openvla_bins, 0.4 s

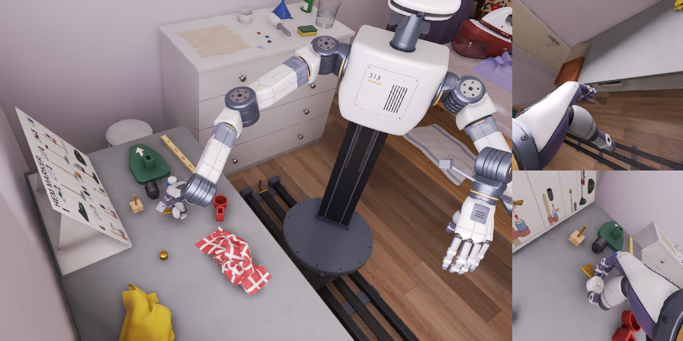R -239 125 1197, -11 69 72, -58 -63 52, 30, tips 15 25 124, 24 69 125, 6 70 125, -10 43 56, -22 42 51. L 468 185 946, -10 70 70, 37 -63 68, 96, tips 15 12 123, 21 -106 124, 4 -106 125, -13 -107 122, -28 -104 102. Base. Camera 991, 10 -70 -70

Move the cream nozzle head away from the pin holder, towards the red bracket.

127 137 137 128 128 128 38 128 128 128 128 128 128 128 128 128 128 128 128 128 128 128 128 128 128 128 128 128 255 128 128 128 128 128 128 128 128 128 128 128 128 128 128 128 128 128 128
